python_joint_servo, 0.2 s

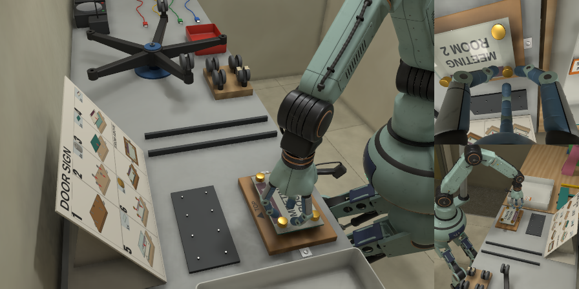R joints -53 24 102 -12 49 -14, 280 391 83, 0 -1 -100, 27 96 -1, 31, tips 0 -24 146, 20 12 146, -21 12 147. Torso joints 189. Base. Camera 330 965 724, 14 -76 -64, -98 -18 1
arm.servo_j([-0.929, 0.415, 1.773, -0.202, 0.856, -0.246])
arm.gripper.move(0.031)
arm.move_thumb(0.000, -0.024, 0.146)
arm.move_index(0.020, 0.012, 0.146)
arm.move_middle(-0.021, 0.012, 0.147)
torso.move(0.189)
base.move(0.000, 0.000, 0.000)

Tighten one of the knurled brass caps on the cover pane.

arm.servo_j([-0.920, 0.441, 1.755, -0.204, 0.845, -0.453])
arm.move_thumb(0.000, -0.023, 0.146)
arm.move_middle(-0.021, 0.012, 0.146)
